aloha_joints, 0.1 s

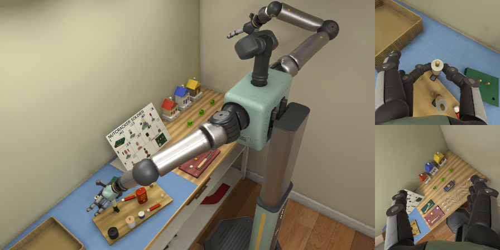R joints 48 124 -11 129 -71 20 -100, 401 -480 629, 63 -12 -77, -58 -73 -36, 126, tips 0 -75 145, 23 74 147, 0 74 147, -23 74 147. L joints 72 69 -121 87 -2 -39 -146, 590 579 125, 65 40 -64, 52 -85 0, 16, tips 0 17 144, 23 -79 145, 0 -17 146, -23 -79 145. Torso joints 935. Base. Camera -372 1019 1366, 48 -60 -64, -80 -60 -4
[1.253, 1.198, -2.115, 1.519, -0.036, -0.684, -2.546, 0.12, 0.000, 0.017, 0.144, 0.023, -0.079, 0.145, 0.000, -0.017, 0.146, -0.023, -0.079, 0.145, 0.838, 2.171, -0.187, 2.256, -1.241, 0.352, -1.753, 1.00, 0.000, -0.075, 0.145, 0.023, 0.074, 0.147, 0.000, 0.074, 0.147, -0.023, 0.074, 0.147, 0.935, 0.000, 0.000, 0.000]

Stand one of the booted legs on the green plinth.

[1.247, 1.084, -2.003, 1.522, -0.273, -0.834, -2.365, 0.01, 0.000, -0.011, 0.128, 0.023, -0.079, 0.145, 0.000, 0.026, 0.118, -0.023, -0.079, 0.145, 0.843, 2.172, -0.190, 2.257, -1.241, 0.354, -1.754, 1.00, 0.000, -0.075, 0.145, 0.023, 0.074, 0.147, 0.000, 0.074, 0.147, -0.023, 0.074, 0.147, 0.935, 0.000, 0.000, 0.000]
